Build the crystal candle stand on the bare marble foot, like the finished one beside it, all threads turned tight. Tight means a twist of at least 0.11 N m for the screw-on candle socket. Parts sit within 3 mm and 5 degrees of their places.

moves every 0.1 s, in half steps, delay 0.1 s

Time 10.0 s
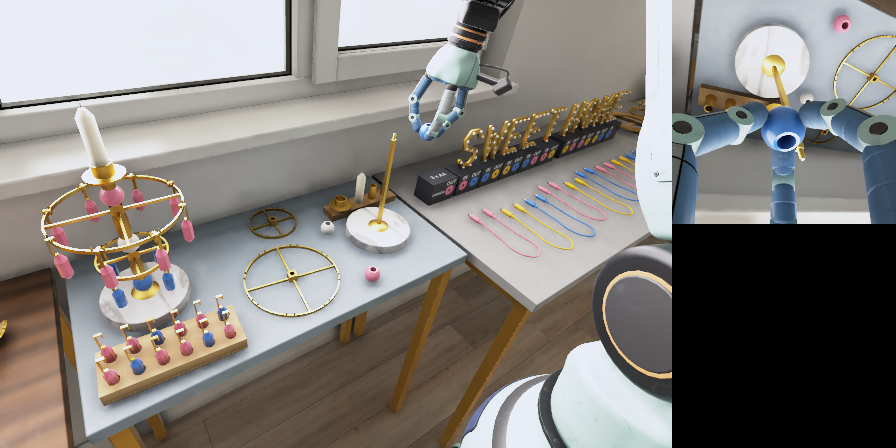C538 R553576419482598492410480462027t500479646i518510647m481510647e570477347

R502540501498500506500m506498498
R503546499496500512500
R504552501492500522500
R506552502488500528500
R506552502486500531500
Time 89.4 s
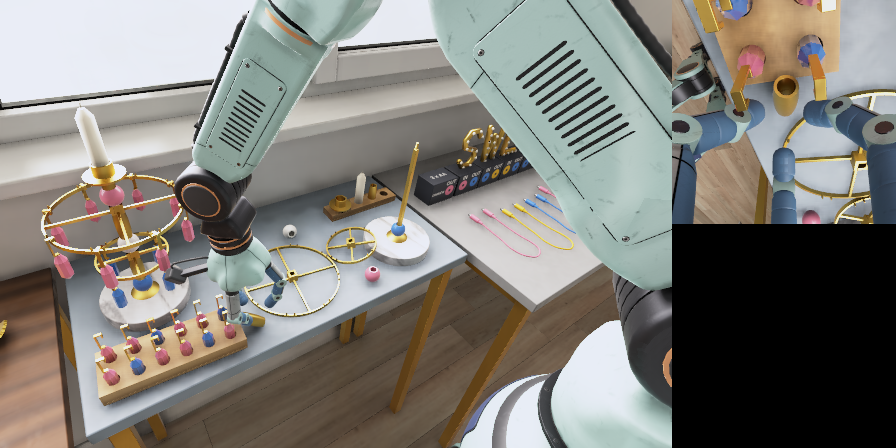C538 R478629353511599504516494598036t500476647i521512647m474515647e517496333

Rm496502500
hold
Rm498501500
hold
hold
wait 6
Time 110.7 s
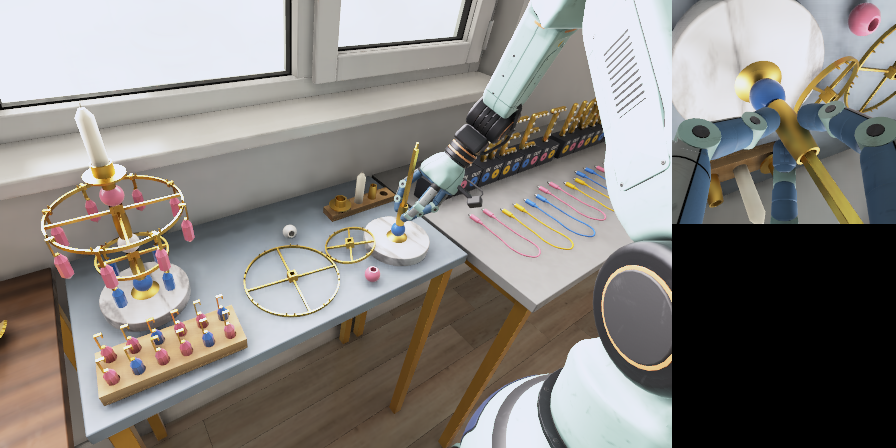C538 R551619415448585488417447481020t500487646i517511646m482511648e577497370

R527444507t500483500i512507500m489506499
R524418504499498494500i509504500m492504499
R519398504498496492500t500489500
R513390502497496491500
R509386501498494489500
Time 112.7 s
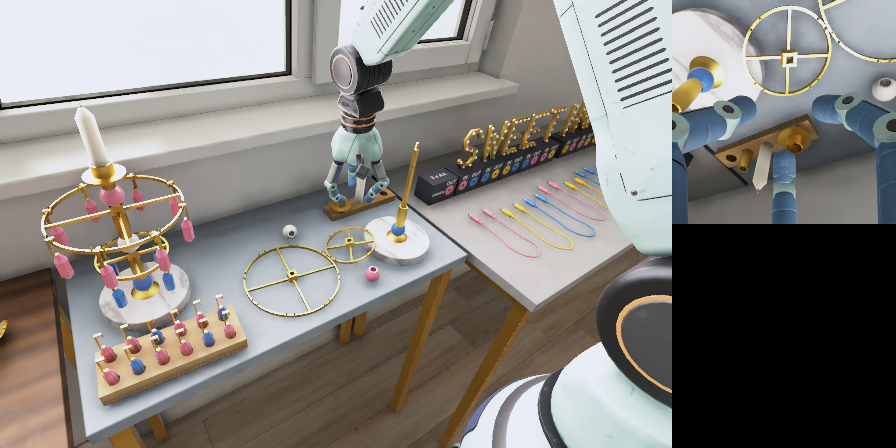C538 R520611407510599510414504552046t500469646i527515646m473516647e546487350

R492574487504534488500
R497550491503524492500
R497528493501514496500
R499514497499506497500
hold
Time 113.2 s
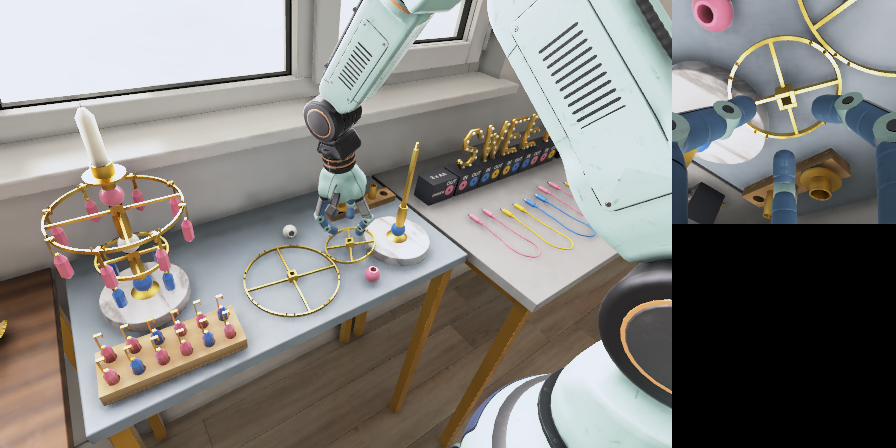C538 R519623405520598508427509567046t500469646i527515646m473516647e539495355

R500502500
hold
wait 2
R502510501t500504500i496498500m505497499
R505522503
R510540507t500504500i496498500m505497500
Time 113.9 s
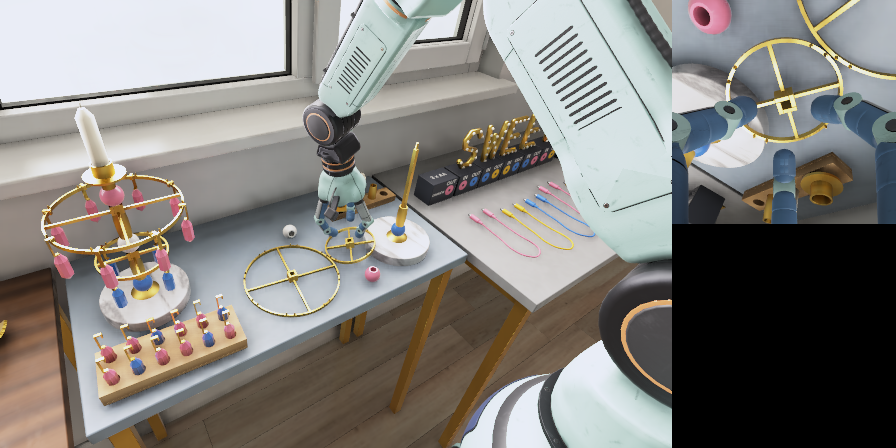C538 R519626405520598508427509567040t500472646i524514646m476514646e538497356

R512550508498502499500t500504500i496498500m504498500
R511544505t500504500i496498500m504498500
R508530503500500500500t500504500i496498500m504497500
R502514501t500504500i496498500m504497500
Rt500504500i496498500m504497500
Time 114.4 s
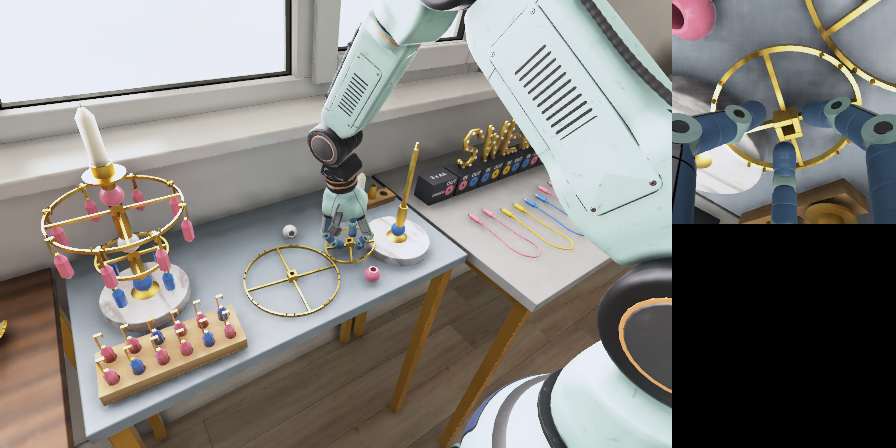C538 R521635406520598507427510568028t500478646i519511646m481511647e537503361

R500500500t500504500i496498500m504498500
Rt500504500i496497500m504498500
Rt500504501i496497500m501500500
Rt500504501i499500500
Rt500501500i498499499m502499499
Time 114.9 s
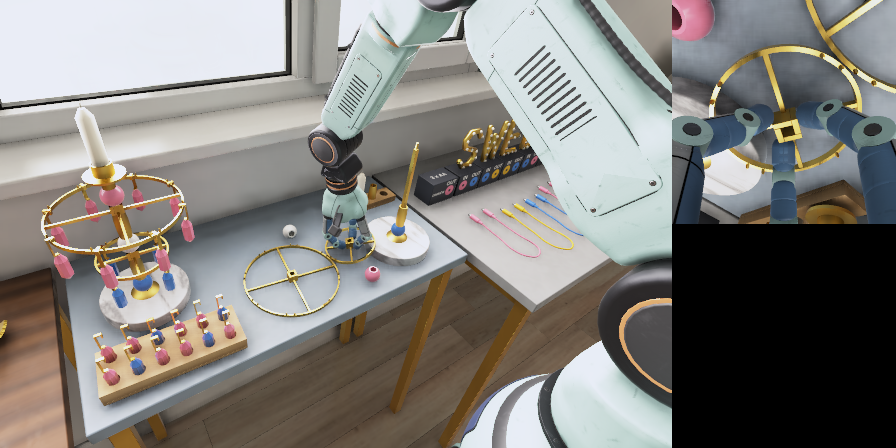C538 R521635406520598507427510568020t500483647i516509647m483509647e537503361

Rt500503498i494497497m507496497
R500498500t500505496i489494495m511493495
R498490499t500508496i487493494m513493494
R496476499
R496452499499498502500
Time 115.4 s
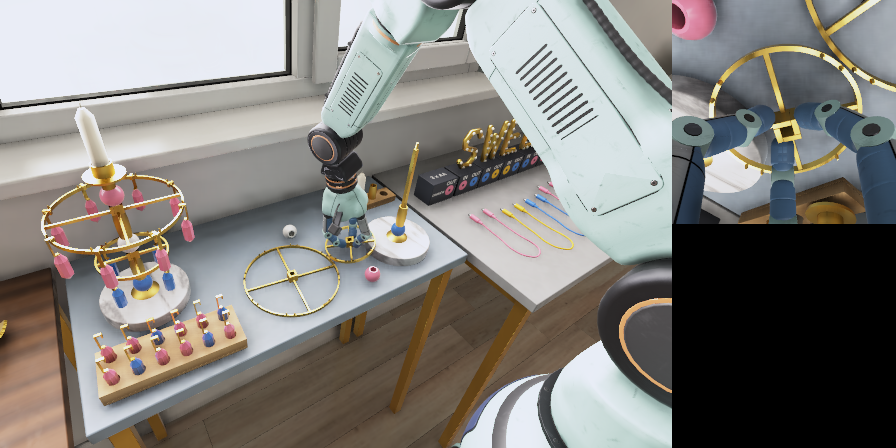C538 R521633406520598507427510568018t500484646i515508647m485508646e537502360

R499428502499494502500
R508406506498490503500
R513392509497488505500m512495494
R515384510497488505500
R516382511495486504500
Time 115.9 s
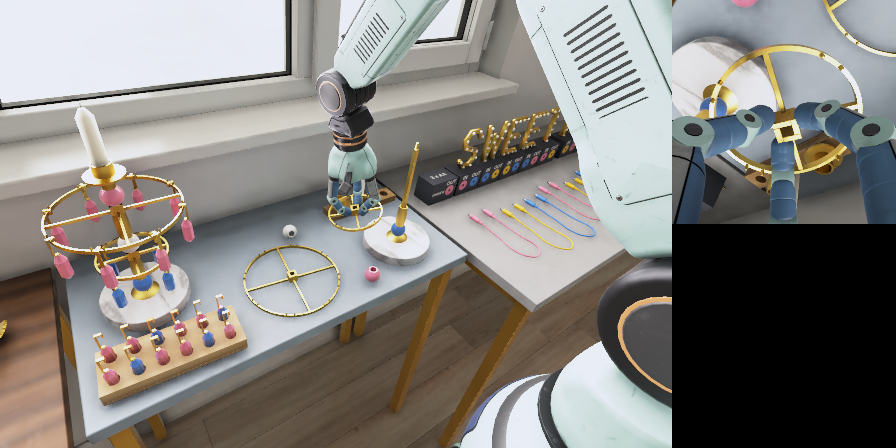C538 R523607408516598507421508561018t500484646i515508647m485508646e547486350

R515382513495486504500
R516382511495486504500
R519384511495484504500
R528388512497482505500
R557418512500470507500
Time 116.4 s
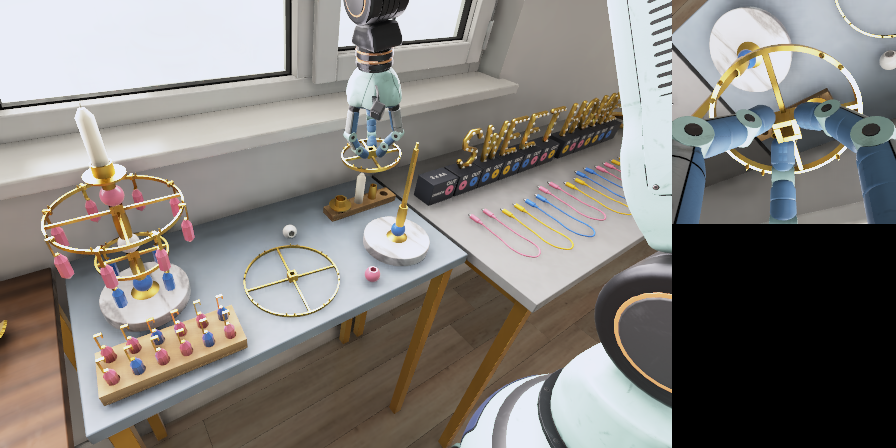C538 R528575411510599505412506547018t500484646i516508647m485508646e557475339

R589452512500460510500
R596480513498462513500
R583496513495468514500
R556500514493478510500
R530502509493488507500
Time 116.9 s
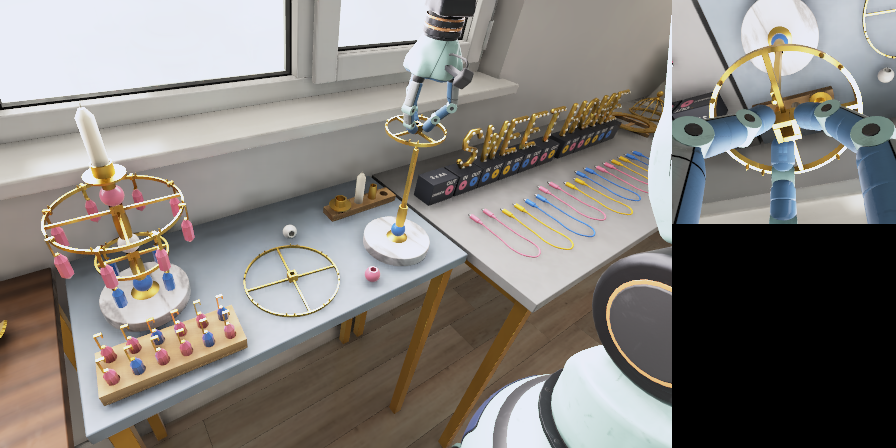C538 R549569414496600503402496519018t500484646i516508647m485508646e567471335

R514502505495494504500
R506500502
hold
hold
Rt500508496m512496495
hold
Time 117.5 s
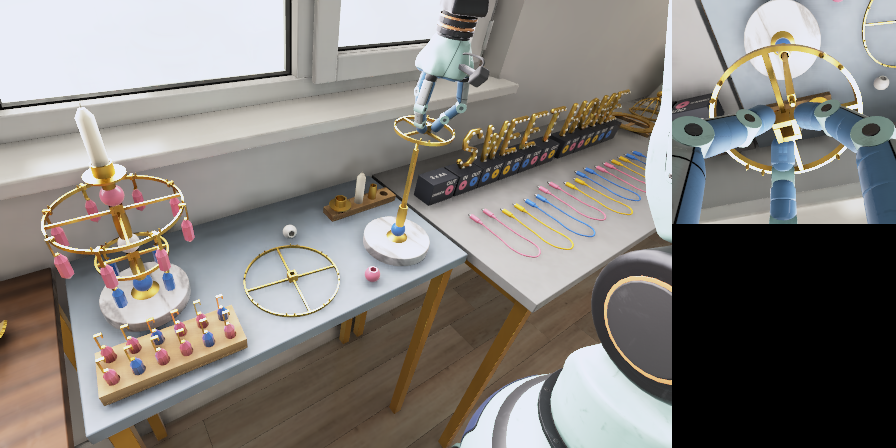C538 R550569415495600501402495516018t500484646i516508647m485508646e568471336

Rt500507497i489495495m511496496
R496510499499498497500t500506497i490496495m509497496
R489520498498498496500t500505498i491497496m508498497
R489528498498500496500t500504498i492497497m507498497
R494532498498500496500i493497497m506498497
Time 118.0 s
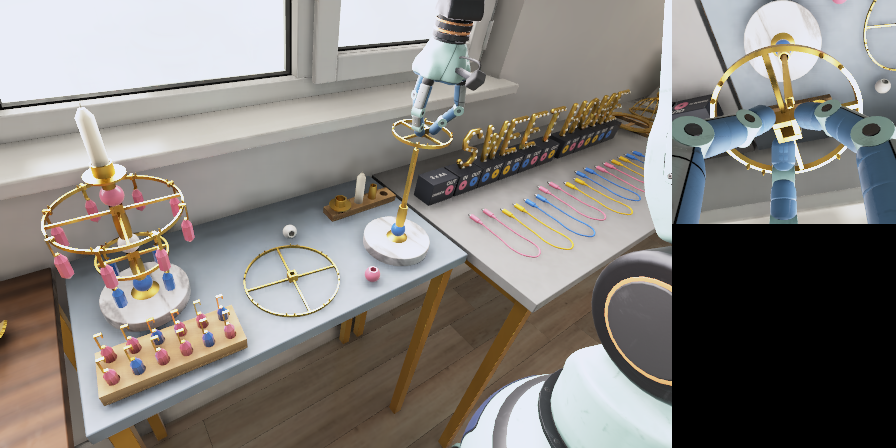C538 R549572414497600500401497516018t500484646i516508647m485508647e567472338

R497528498t500503498i493498497
R498526499m506499498
R500524500i494498497
R502526501501500503500t500503499m505499498
R503534499502500508500i495498498
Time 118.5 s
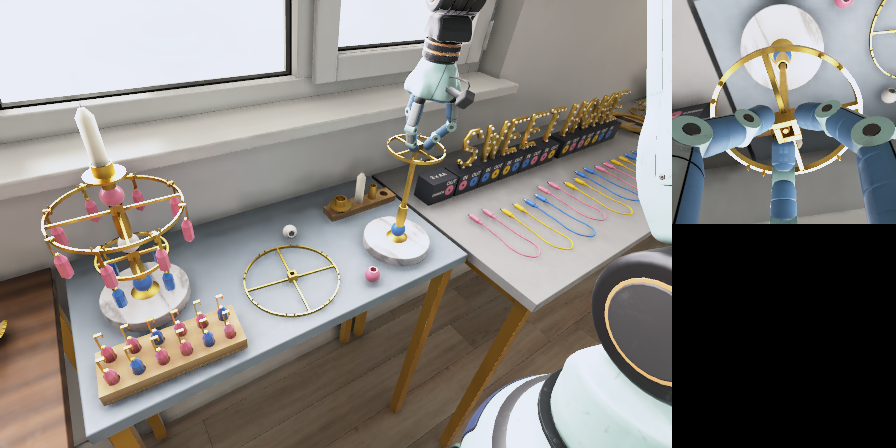C538 R549580414498600499401498516019t500484646i516508647m484508647e566474342

R503544499503500517500
R504548498505500528500
R507548497507500536500
R508546498507500539500t500503499
R508550498507500539500
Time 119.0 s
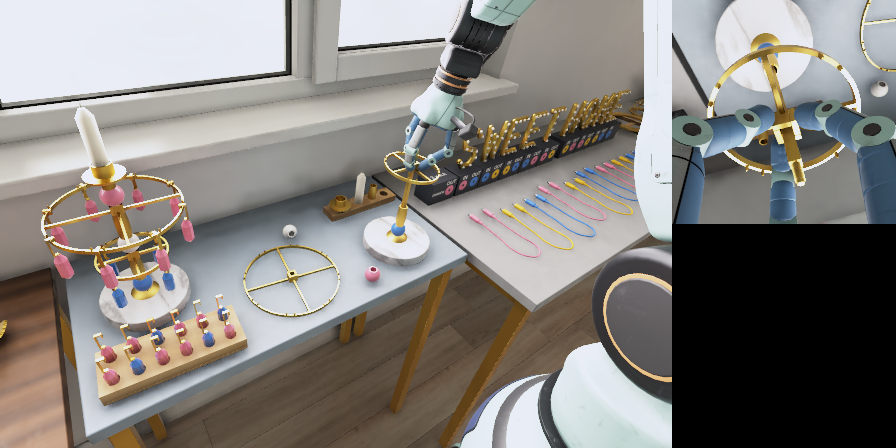C538 R549591414475597503404475515019t500484646i516508647m484508647e570476346

R508554498507500536500
R508558498507500529500
R504560498503500517500
R501560498
R500546500
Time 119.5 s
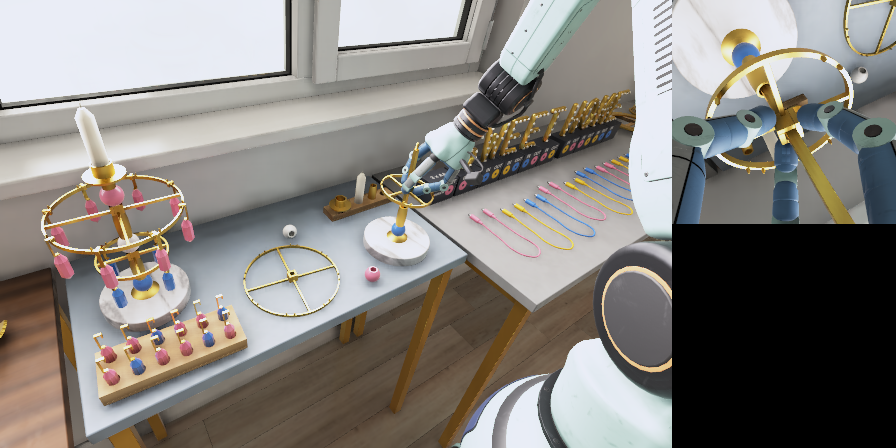C538 R550606414452588508414452514020t500485646i516510647m484511647e575484357

R500528500
R500512500
Rt500501500m505495498
hold
hold
Ri497498499m502498499
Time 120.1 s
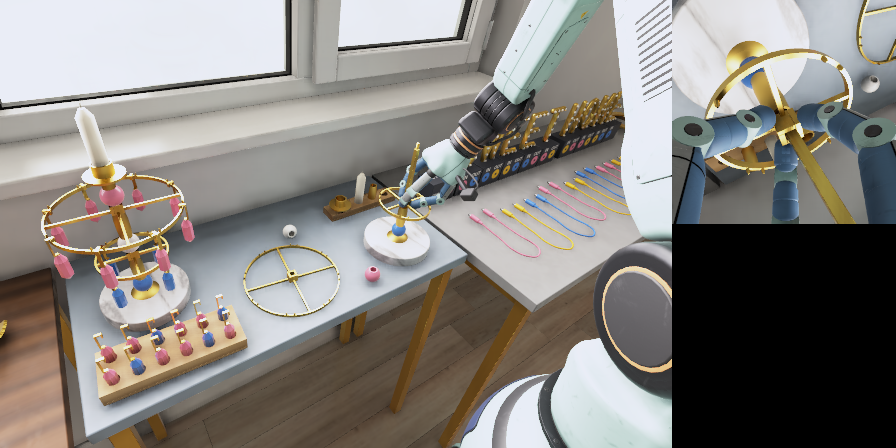C538 R550611414452588508414452514020t500484646i516510647m484511647e575486360

R501500498t500501500i500501500m500501500
R504492498t500498500i502501500m498502500
R511482495t500496500i504502500m497502500
R527464489501502496500t500493500i505502499m496502499
R539454478501502491500i504501499m496500499
R543472447503504475500m498499499
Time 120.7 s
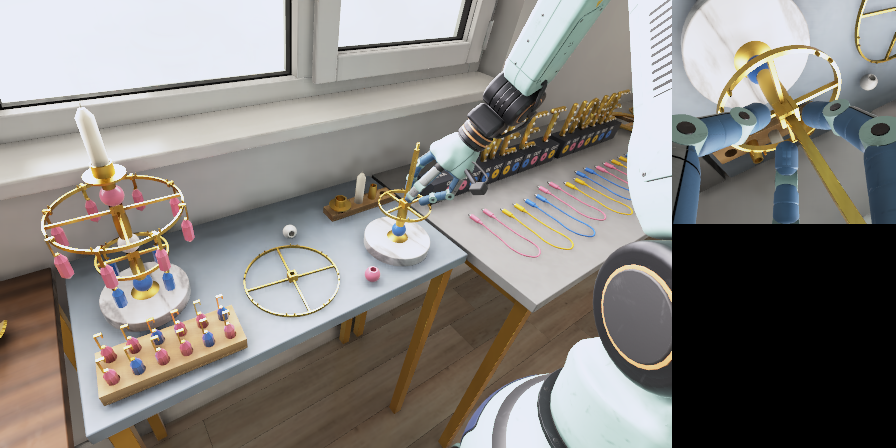C538 R555605411455589509412454514031t500478646i520513647m480514647e577481353

R533498421502504462500t500498500i501499500
R481504414501500464500
R427502423501494474500
R399500428501490481500
R394500432500490483500
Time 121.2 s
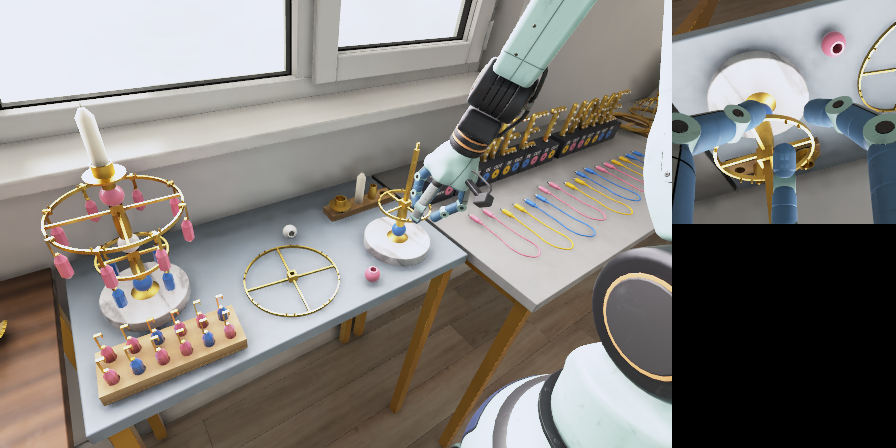C538 R548605391480598510403479511032t500476646i521512647m479512646e567472337

R394500432501490484500
R394500432500490486500
R394498432500490486500
R393500434500492486500
R396506436501494488500
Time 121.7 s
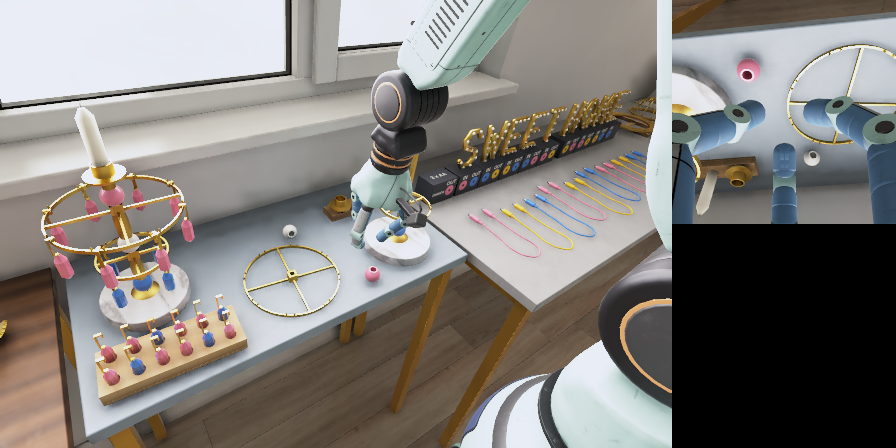C538 R519605372495599511400495502032t500476646i521512647m479512646e555471329

R396510436501494491500
R395512437500496493500
R393516441501498496500
R393522443501500498500
R394524446
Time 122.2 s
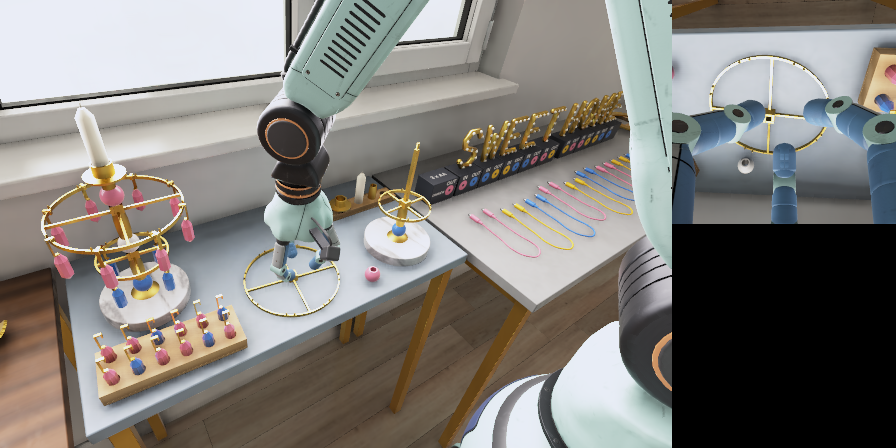C538 R491608356502599513400502499032t500476646i521512647m479512646e538477326

R393526448499502502500
R399526450
R411524456499502502500
R429520466
R453512477
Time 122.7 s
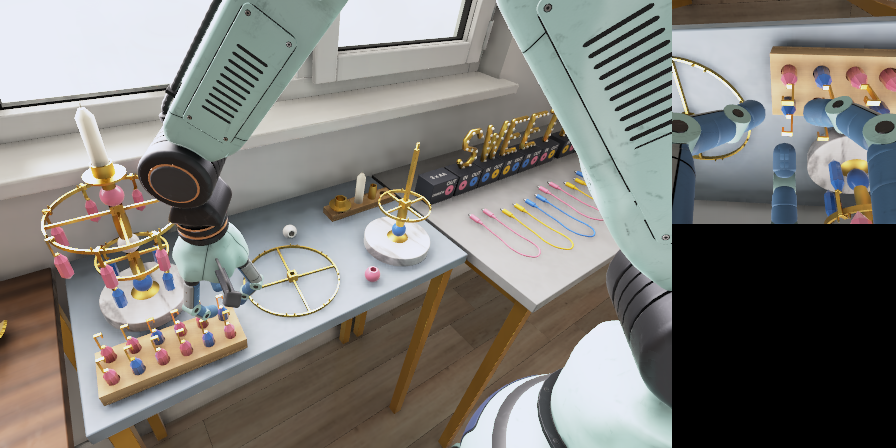C538 R466615343502599513400502500032t500476646i521512647m479512646e521488323

R473506486
R486504493
R494502498
R497500501502502501500
hold
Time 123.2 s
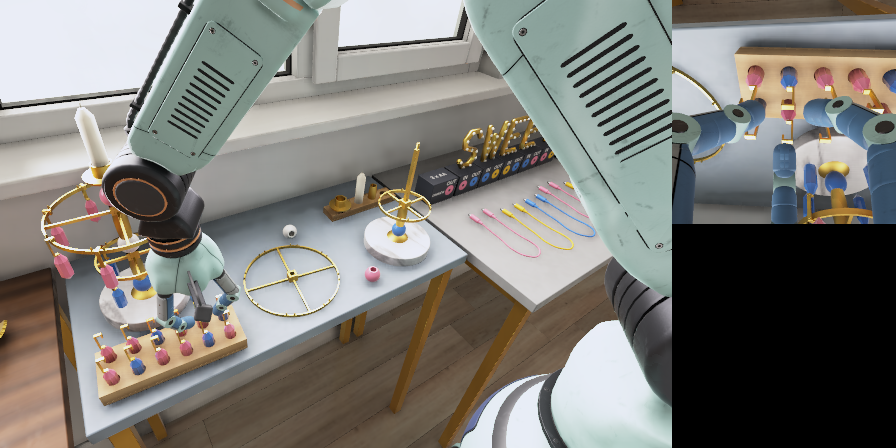C538 R462616341501599513400501501032t500476646i521512647m479512646e518490322

R500500500500500500500
hold
hold
Rt500503501i497498501m497501500
Rm494503502
Rt500504500i497498500m494503502
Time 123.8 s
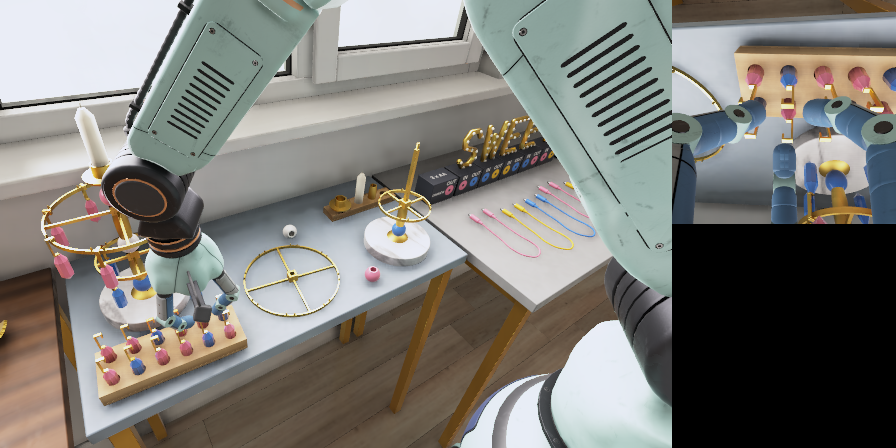C538 R462616341501599513400501501031t500478647i520511648m477513647e518490322

Ri497498499m494503502
Ri498499499m494503501
Rm495503501
Rm495503501
Rm495503500
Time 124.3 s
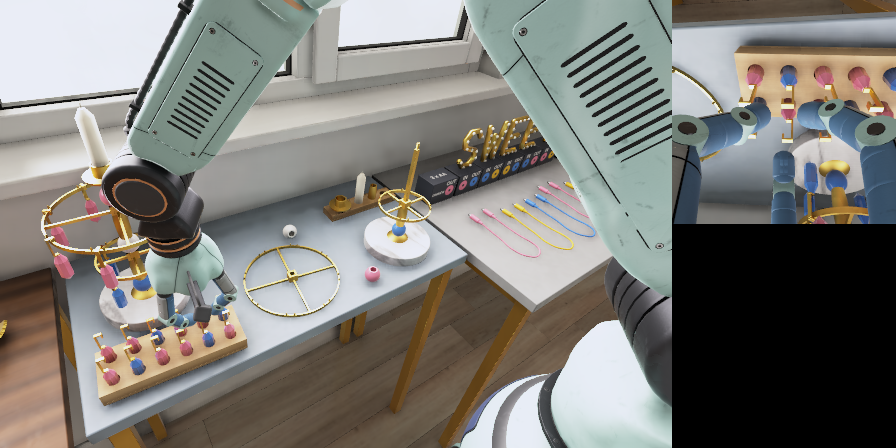C538 R462616341501599513400501501034t500480646i517510647m469518649e518490322

hold
Rm496502500
Rm496503500
Rm495503500
hold
